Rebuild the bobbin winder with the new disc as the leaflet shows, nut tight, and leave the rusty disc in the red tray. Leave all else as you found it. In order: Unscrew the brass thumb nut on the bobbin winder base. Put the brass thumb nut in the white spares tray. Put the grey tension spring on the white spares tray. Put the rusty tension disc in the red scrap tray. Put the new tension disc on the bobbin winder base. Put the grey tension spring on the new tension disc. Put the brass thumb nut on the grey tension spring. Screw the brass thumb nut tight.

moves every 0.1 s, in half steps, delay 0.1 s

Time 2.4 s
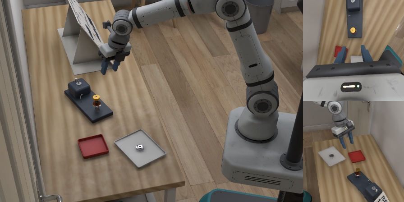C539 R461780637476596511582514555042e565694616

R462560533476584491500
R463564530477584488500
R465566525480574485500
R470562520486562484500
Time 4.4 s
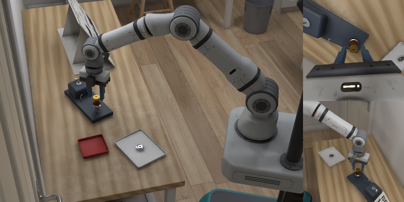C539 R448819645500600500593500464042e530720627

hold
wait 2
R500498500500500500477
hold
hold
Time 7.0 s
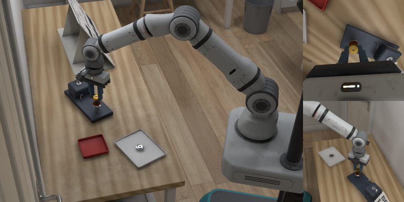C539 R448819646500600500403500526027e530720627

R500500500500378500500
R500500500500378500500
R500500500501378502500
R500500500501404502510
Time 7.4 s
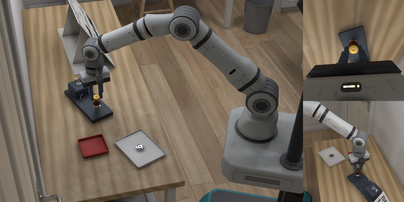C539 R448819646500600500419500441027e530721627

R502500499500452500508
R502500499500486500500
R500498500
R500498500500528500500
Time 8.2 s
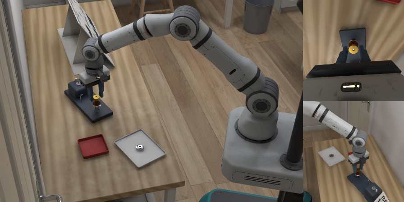C539 R448819646500600500407500462035e530720627

R500500500498622501500
R502498499500622500500
R500498500499622498500
R500500500500622500500
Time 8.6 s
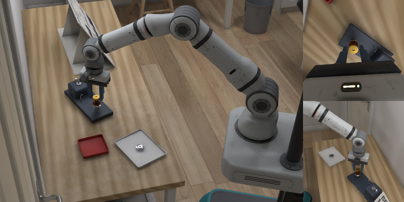C539 R448819646500600500408500539035e530720627

R500500500500622500500
R502498499500622500500
R500498500498622501500
R500500500498622501500
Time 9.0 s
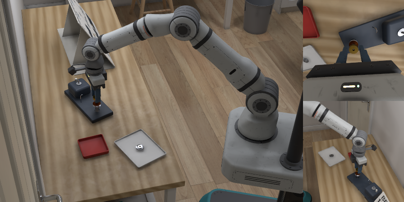C539 R448819646500600501483499599035e530720627

R500500500498622501500
R500500500499622498500
R500500500499622498500
R500500500500622500500
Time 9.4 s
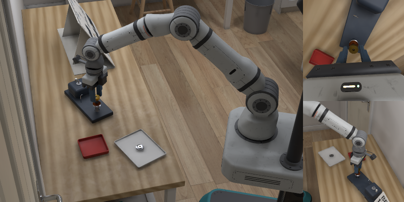C539 R448819646500600500566499575035e530721627

R502498499498622501500
R502498499498622501500
R500500500500622500500
R500500500500594500484
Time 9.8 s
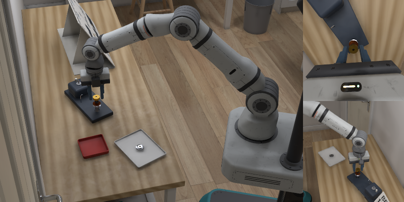C539 R448819646500600500600500506035e530720627

R500500500500548500500
hold
hold
hold
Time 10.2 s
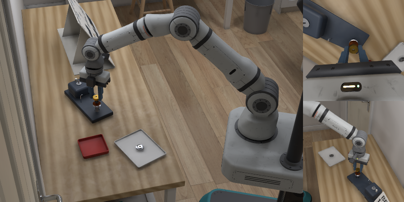C539 R448819646500600500593500463027e530720627

hold
R500500500500472500490
R500500500500426500500
R500500500500392500500
R500500500500380500500
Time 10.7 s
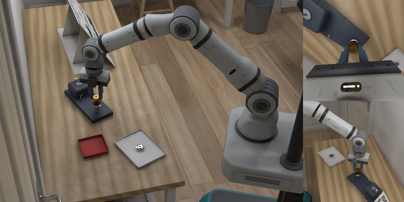C539 R448819646500600500600500498027e530720627

R500500500500378500500
R500500500501378502500
R500500500501378502500
R500500500501378502500
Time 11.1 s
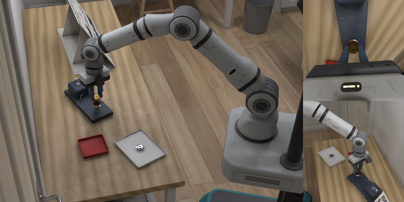C539 R448819646500600500565500576027e530720627

R500500500502378499500
R500500500502378499500
R500500500502378499500
R500500500501378502500
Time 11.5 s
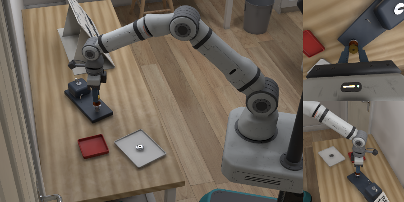C539 R448819646500600500481500598027e530721627

R500500500501378502500
R500498500503378501500
R500498500503378501500
R500500500501378502500
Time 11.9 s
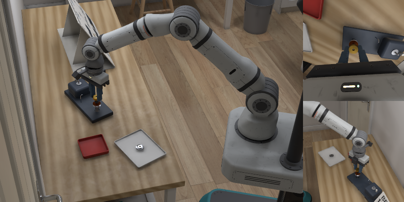C539 R448819646500600500417500556027e530720627

R500500500500378500500
R500500500501378502500
R500500500501378502500
R500498500500378500500
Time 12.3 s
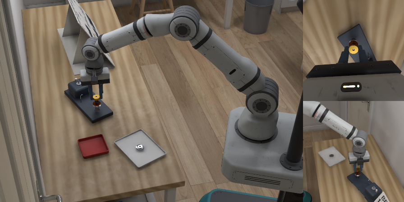C539 R448819646500600500408500461027e530720627

R500498500500404500500
R500500500500452500500
hold
hold
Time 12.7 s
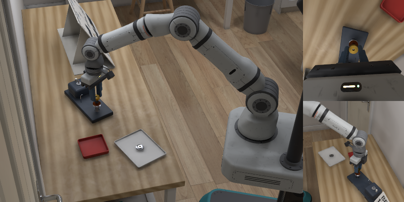C539 R448819646500600500442500418027e530721627

R500500500501500502510
R500500500501500502508
R500500500500500500500
hold
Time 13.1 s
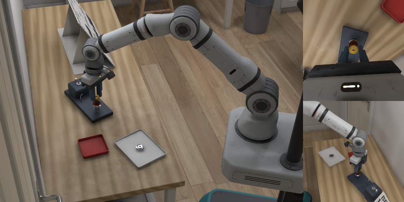C539 R448819646500600500442500418033e530720627

R502498499500508500500
R502498499500550500500
R500500500500594500500
R500500500500616500500
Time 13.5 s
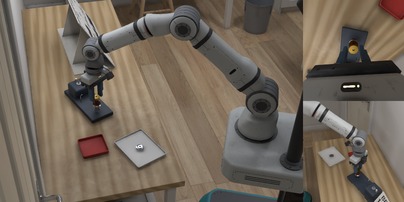C539 R448819646500600500424500435035e530720627

R500500500500622500500
R502498499498622501500
R500500500498622501500
R500500500499622498500
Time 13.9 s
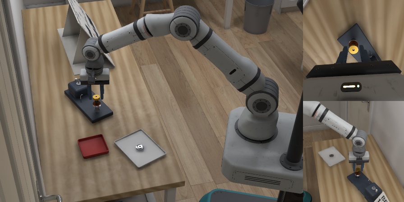C539 R448819645500600500401500517035e530720627

R500500500499622498500
R500500500500622500500
R501498502500622500500
R502500499498622501500
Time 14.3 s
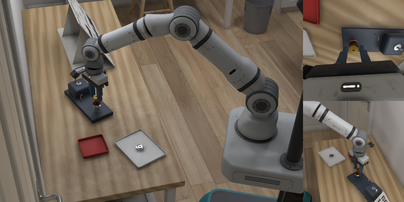C539 R448819646500600501452500588035e530720627

R500500500498622501500
R500500500500622500500
R500500500500622500500
R502500499498622501500
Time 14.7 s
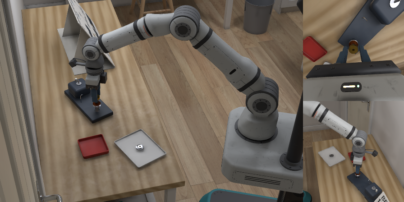C539 R448819646500600500528500596035e530720627

R502498499498622501500
R500498500499622498500
R500500500499622498500
R500500500500622500500
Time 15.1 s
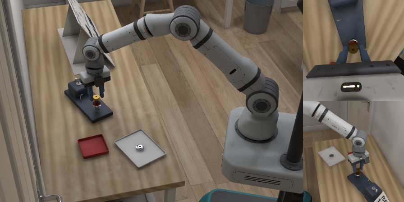C539 R448819646501600500596499528035e530720627

R500500500499614503484
R500500500498572501500
hold
R500498500500504500500
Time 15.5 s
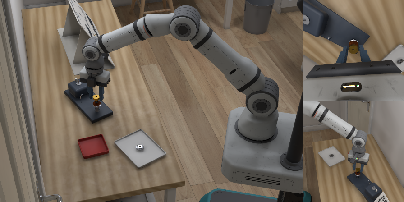C539 R448819646500600500593500464028e530720627

hold
hold
R500498500500492500500
R500498500502450499500
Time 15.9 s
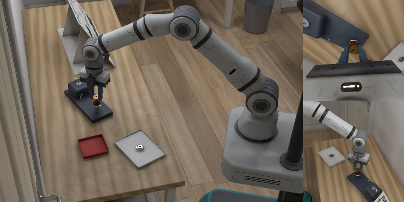C539 R448819646500600500594500465027e530720627

R500498500503404501500
R500498500501382502500
R500498500500380500500
R500498500500378500500
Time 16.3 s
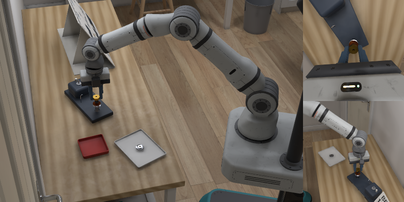C539 R448819646500600500595500531027e530720627

R500498500500378500500
R500500500500378500500
R500500500500378500500
R500500500501378502500
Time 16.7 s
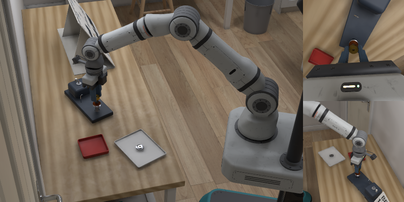C539 R448819646500600500536500593027e530720627

R500500500501378502500
R500500500503378501500
R500498500502378499500
R500498500502378499500
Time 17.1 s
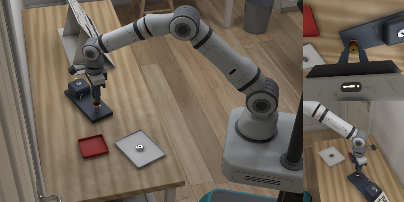C539 R448819646500600500440500580027e530720627

R500498500501378502500
R500498500501378502500
R500500500501378502500
R500500500502378499500
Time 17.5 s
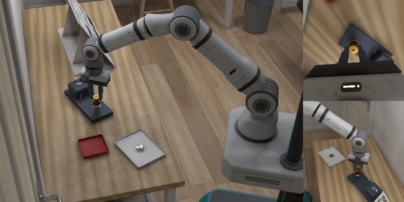C539 R448819646500600500401500515027e530720627

R500500500503378501500
R500500500501378502500
R500500500500386500510
R500500500500428500508
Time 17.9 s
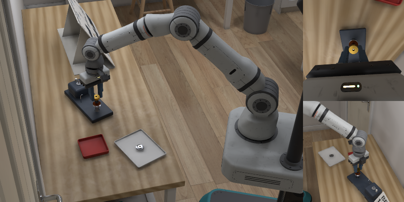C539 R448819646500600500433500426027e530720627

R500500500500472500500
hold
R502498499500508500500
R500498500500550500500
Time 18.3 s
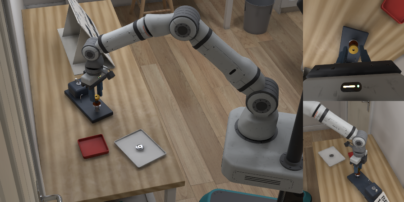C539 R448819646500600500441500419035e530720627

R500498500498596501500
R500500500498618501500
R501500502500622500500
R502500499500622500500
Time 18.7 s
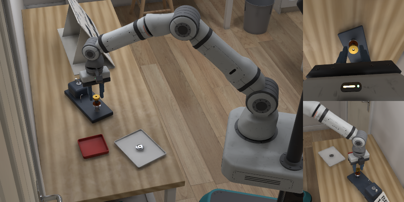C539 R448819646500600500401500484035e530720627

R502500499500622500500
R500498500499622498500
R500500500497622499500
R500500500498622501500
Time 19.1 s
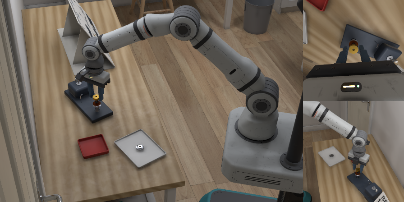C539 R448819646500600500419500558035e530720627

R500498500500622500500
R500498500500622500500
R500502500500622500500
R502500499500620500500
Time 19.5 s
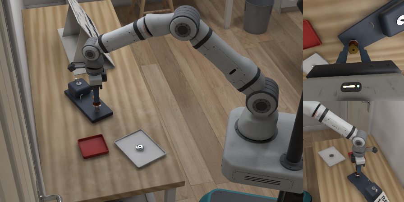C539 R448819646500600500495500600035e530720627

R502500499497620499500
R500498500498622501500
R501500502500622500500
R500498500500622500500
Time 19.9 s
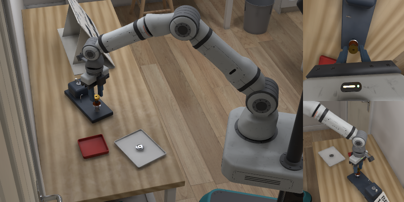C539 R448819646500600500574500567035e530720627

R500500500498622501500
R500500500498622501500
R500500500500614500500
R500500500500572500500
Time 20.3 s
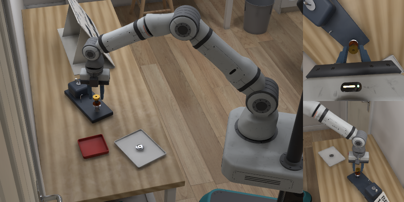C539 R448819646500600500599500485035e530720627

R500500500500528500500
R502498499
hold
R500498500500498500484
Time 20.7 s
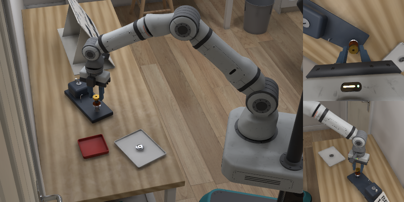C539 R448819646500600501593500463035e530720627

hold
R500500500
hold
R500500500500492500500
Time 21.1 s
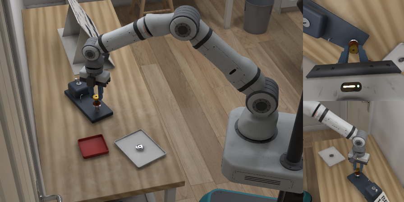C539 R448819646500600501593500464027e530720627

R500500500500452500500
R500500500500406500500
R500500500500382500500
R502500499500378500500
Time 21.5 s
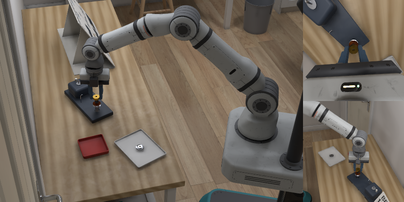C539 R448819646500600500600500509027e530720627

R502500499500378500500
R502500499500378500500
R502500499500378500500
R502500499500378500500
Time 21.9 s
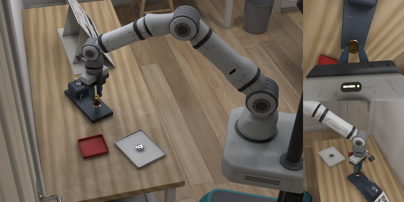C539 R448819646500600500546500589027e530720627

R502500499503378501500
R502500499503378501500
R502500499502378499500
R503500501502378499500
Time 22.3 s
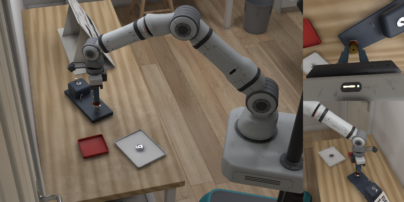C539 R448819646500600500460500591027e530720627

R503500501500378500500
R503500501500378500500
R501500502502378499500
R501500502503378501500
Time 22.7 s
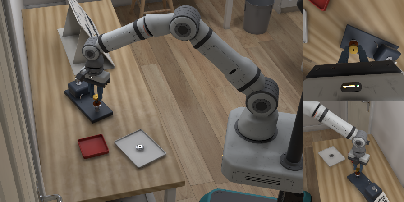C539 R448818645500600500407500536027e530720627

R501500502501378502500
R501500502500378500500
R501500502503378501500
R501500502503386501510
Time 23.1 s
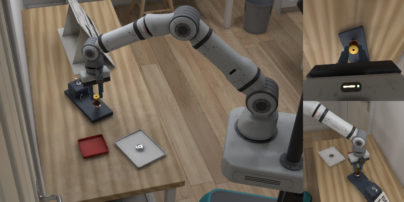C539 R448818645500600500419500441027e530720627

R500500500500428500508
R500500500500472500500
hold
R500498500500508500500
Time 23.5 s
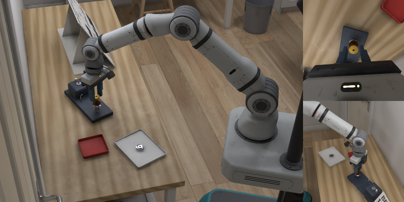C539 R448819646500600500443500418035e530720627

R500500500500550500500
R500500500500596500500
R502498499500618500500
R500498500498622501500
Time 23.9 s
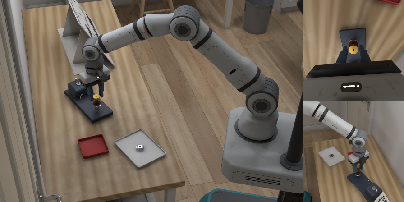C539 R448819646500600500412500452035e530720627

R500500500498622501500
R500500500500622500500
R500500500499622498500
R500500500499622498500
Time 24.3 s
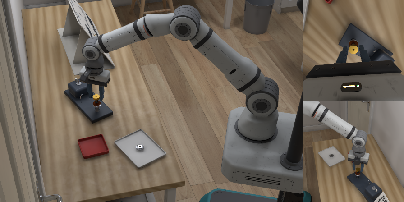C539 R448818646500600501408500539035e530720627

R501500502500622500500
R502498499500622500500
R502498499498622501500
R500500500498622501500
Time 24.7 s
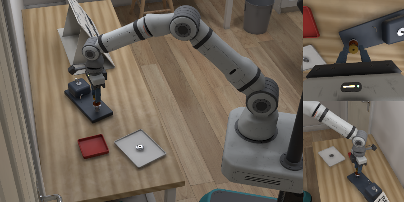C539 R448818646500600500483500599035e530720627

R500500500500622500500
R500500500500622500500
R500500500500622500500
R500500500498622501500
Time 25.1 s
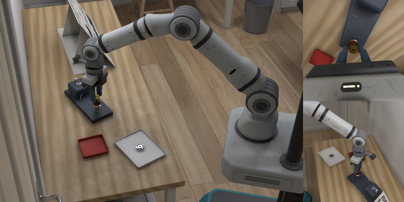C539 R448819646500600501567499575035e530720627

R500500500498622501500
R502498499498622501500
R502498499499622498500
R500498500499612498484
